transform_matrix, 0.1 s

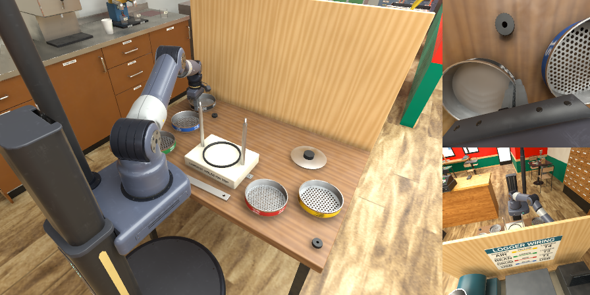R 639 306 28, -1 -1 -100, -96 -29 1, 3. Base. Camera -257 -542 758, 61 47 -63, 60 -80 -1
matrix: 0.291 -0.957 -0.007 0.639 -0.957 -0.291 -0.008 0.306 0.006 0.009 -1.000 0.028; gripper: 0.003
base: 0.000 0.000 0.000

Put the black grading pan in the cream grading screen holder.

matrix: 0.291 -0.957 -0.006 0.639 -0.957 -0.291 -0.007 0.306 0.005 0.008 -1.000 0.028; gripper: 0.000
